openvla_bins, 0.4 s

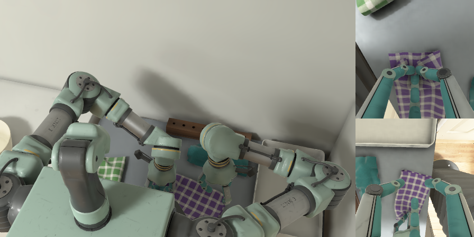R 127 211 1250, 10 66 74, -68 59 -44, 50, tips 0 -33 147, 28 17 147, -28 17 147. L -59 221 1377, -12 59 80, 3 -80 59, 2, tips 0 10 143, 7 -3 143, -7 -4 143. Camera 1205, 0 -65 -76

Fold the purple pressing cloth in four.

128 128 128 128 128 128 90 128 128 128 128 128 128 128 128 128 125 126 130 128 128 128 34 128 146 137 151 115 142 105 115 141
